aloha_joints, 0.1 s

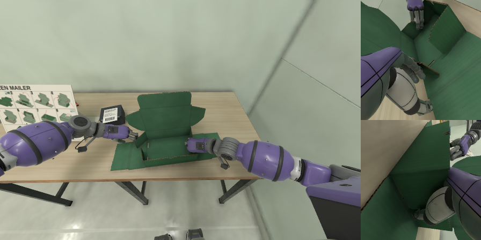R joints 31 52 -61 108 33 -18 -41, 421 -116 23, 70 1 -71, 4 100 6, 0, tips 13 39 124, 21 51 124, 6 51 125, -10 43 56. L joints 65 53 -82 77 126 -44 -99, 469 206 45, 26 -14 -95, 0 99 -15, 46, tips 15 -16 125, 23 -77 126, 6 -77 125, -10 -40 66. Torso joints 536. Base. Camera 86 -10 572, 68 -9 -73, -14 -99 0
[1.134, 0.931, -1.436, 1.351, 2.200, -0.769, -1.731, 0.48, 0.015, -0.016, 0.125, 0.023, -0.077, 0.126, 0.006, -0.077, 0.125, -0.010, -0.040, 0.066, 0.542, 0.911, -1.065, 1.877, 0.581, -0.312, -0.724, 0.00, 0.013, 0.039, 0.124, 0.021, 0.051, 0.124, 0.006, 0.051, 0.125, -0.010, 0.043, 0.056, 0.536, 0.000, 0.000, 0.000]

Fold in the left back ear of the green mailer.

[1.275, 0.948, -1.607, 1.501, 1.980, -0.676, -1.499, 0.48, 0.015, -0.017, 0.124, 0.024, -0.077, 0.126, 0.006, -0.077, 0.125, -0.010, -0.040, 0.065, 0.509, 0.898, -1.052, 1.838, 0.541, -0.264, -0.736, 0.00, 0.019, 0.071, 0.107, 0.020, 0.038, 0.117, 0.004, 0.034, 0.116, -0.010, 0.043, 0.056, 0.536, 0.000, 0.000, 0.000]
